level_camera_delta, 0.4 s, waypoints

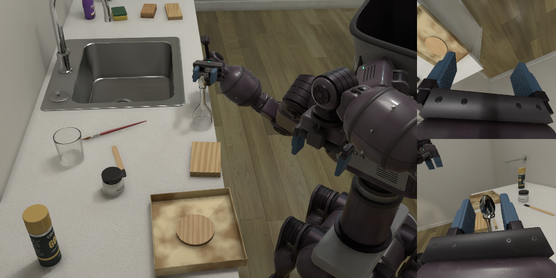R -1 756 1244, -17 -28 -95, -98 0 18, 45. L 250 641 732, 0 100 0, 77 0 -64, 94. Camera 929, 1 63 78, 100 -2 0

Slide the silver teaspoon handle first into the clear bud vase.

R512476565500500500500 L500500500
